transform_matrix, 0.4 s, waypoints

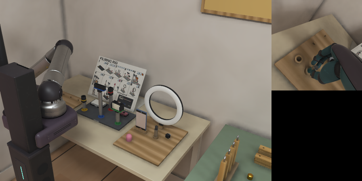R 309 482 801, 0 0 -100, 95 32 0, 11, tips 15 33 125, 24 59 126, 6 59 126, -10 41 66, -21 39 59. Base. Camera -679 -1016 1781, 72 50 -47, 58 -81 2
matrix: -0.322 0.947 0.005 0.309 0.947 0.322 -0.002 0.482 -0.004 0.004 -1.000 0.801; gripper: 0.011; thumb: 0.015 0.033 0.125; index: 0.024 0.059 0.126; middle: 0.006 0.059 0.126; ring: -0.010 0.041 0.066; little: -0.021 0.039 0.059
base: 0.000 0.000 0.000

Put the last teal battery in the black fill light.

gripper: 0.000; thumb: 0.015 0.041 0.123; index: 0.023 0.053 0.125; middle: 0.006 0.054 0.125
